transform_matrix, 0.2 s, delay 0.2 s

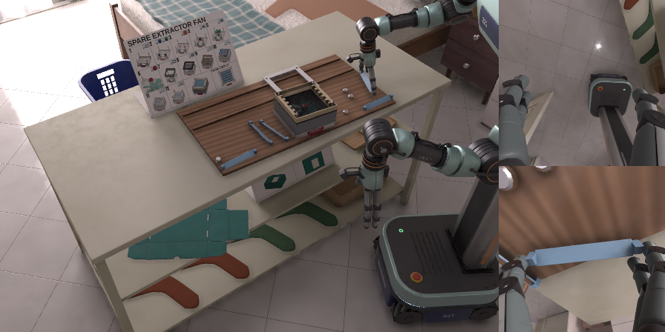R 311 -435 44, -19 -2 -98, 4 -100 1, 126, tips 0 -78 144, 12 80 144, -12 69 148. L 512 318 192, 0 0 -100, 0 -100 0, 126, tips 0 75 145, 12 -74 147, -12 -74 147. Base. Camera 846 1162 1214, -2 -70 -71, -100 5 -2
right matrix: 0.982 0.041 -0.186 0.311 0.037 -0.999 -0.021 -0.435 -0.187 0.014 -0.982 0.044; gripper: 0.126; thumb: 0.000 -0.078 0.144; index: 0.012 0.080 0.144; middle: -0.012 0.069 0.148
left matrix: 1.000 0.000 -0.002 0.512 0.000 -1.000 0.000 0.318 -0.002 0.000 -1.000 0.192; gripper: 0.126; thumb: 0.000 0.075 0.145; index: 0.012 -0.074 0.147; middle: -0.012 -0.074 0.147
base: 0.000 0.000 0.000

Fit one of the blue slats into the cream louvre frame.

right matrix: 0.921 0.350 -0.170 0.330 0.341 -0.936 -0.083 -0.424 -0.189 0.019 -0.982 0.114; gripper: 0.120; thumb: 0.000 -0.072 0.147; index: 0.012 0.068 0.149; middle: -0.012 0.070 0.148
left matrix: 1.000 0.000 -0.003 0.512 0.000 -1.000 0.000 0.317 -0.003 0.000 -1.000 0.193
